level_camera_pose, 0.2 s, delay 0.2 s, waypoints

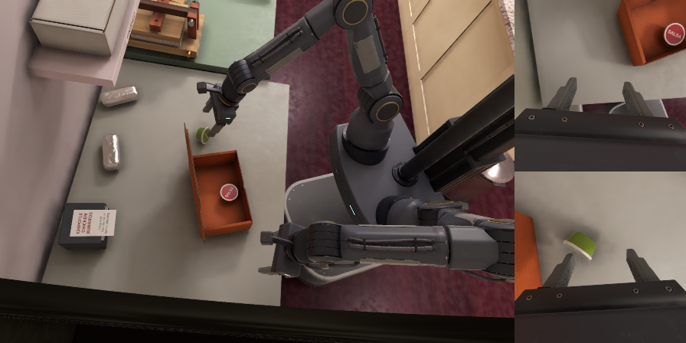R 1 977 606, -37 93 -8, -22 0 97, 79. L 162 875 177, -34 94 8, 21 0 98, 70. Base. Camera 1027, 14 90 41, 99 -15 0
R500744402463593492478500597079 L541719294466594508521500598070 B500500500

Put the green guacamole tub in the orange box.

R496744404464593492477500597079
